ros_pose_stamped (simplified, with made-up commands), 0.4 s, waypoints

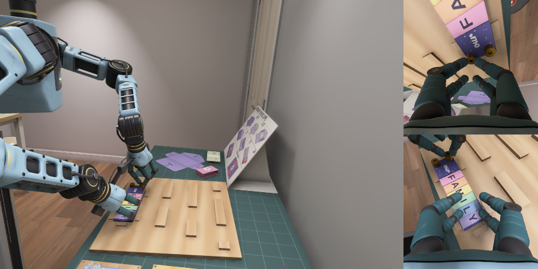R 277 -217 45, 57 45 -69, 58 -81 -5, 29, tips 19 -22 131, 19 23 131, -19 23 131, -19 -23 131. L 363 -89 61, 25 18 -95, -60 80 0, 9, tips 18 13 131, 19 -12 131, -19 -12 131, -19 11 131. Base. Camera 152 -887 481, 45 84 -29, 89 -45 7
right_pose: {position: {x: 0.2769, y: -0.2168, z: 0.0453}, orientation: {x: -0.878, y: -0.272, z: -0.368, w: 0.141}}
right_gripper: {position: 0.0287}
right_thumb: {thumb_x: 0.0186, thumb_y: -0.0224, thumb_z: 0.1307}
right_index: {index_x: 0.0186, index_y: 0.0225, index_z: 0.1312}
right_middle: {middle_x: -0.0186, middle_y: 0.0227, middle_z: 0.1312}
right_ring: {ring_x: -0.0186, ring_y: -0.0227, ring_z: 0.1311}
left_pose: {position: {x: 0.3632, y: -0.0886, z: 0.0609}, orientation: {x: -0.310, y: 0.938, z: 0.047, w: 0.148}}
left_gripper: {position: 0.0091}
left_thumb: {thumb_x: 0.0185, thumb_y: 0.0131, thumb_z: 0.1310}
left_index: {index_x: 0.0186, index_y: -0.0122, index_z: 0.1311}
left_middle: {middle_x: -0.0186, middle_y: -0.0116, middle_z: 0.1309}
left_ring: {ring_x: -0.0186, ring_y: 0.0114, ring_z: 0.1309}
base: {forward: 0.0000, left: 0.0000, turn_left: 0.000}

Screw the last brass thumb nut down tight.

right_pose: {position: {x: 0.2773, y: -0.2178, z: 0.0397}, orientation: {x: -0.879, y: -0.271, z: -0.365, w: 0.143}}
right_gripper: {position: 0.0288}
right_index: {index_x: 0.0186, index_y: 0.0226, index_z: 0.1311}
right_middle: {middle_x: -0.0186, middle_y: 0.0250, middle_z: 0.1322}
right_ring: {ring_x: -0.0186, ring_y: -0.0221, ring_z: 0.1312}
left_pose: {position: {x: 0.3668, y: -0.0940, z: 0.0577}, orientation: {x: -0.114, y: 0.981, z: 0.018, w: 0.156}}
left_gripper: {position: 0.0000}
left_thumb: {thumb_x: 0.0185, thumb_y: 0.0068, thumb_z: 0.1290}
left_index: {index_x: 0.0186, index_y: -0.0030, index_z: 0.1280}
left_middle: {middle_x: -0.0186, middle_y: -0.0036, middle_z: 0.1279}
left_ring: {ring_x: -0.0186, ring_y: 0.0034, ring_z: 0.1279}
base: {forward: 0.0000, left: 0.0001, turn_left: 0.000}
